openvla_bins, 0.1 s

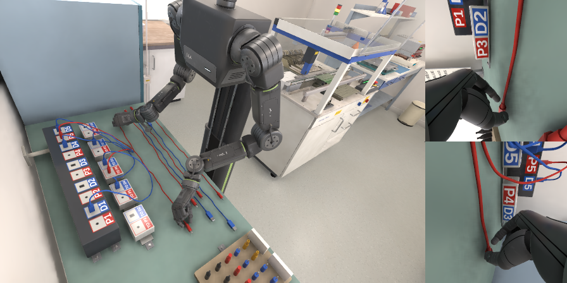R -469 -87 1108, -61 6 79, -76 23 -60, 6, tips 13 26 104, 13 53 105, 5 36 62, -8 34 55, -17 33 50. L -94 285 782, 29 96 0, 76 -24 60, 10, tips 12 -23 104, 13 -56 105, 5 -37 62, -8 -34 55, -18 -33 50. Base. Camera 743, 18 -75 -64

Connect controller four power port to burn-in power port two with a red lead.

128 128 128 128 128 128 17 128 128 128 128 128 128 128 128 128 128 128 128 128 128 128 128 128 128 128 128 128 32 128 128 128 128 128 128 128 128 128 128 128 128 128 128 128 128 128 128
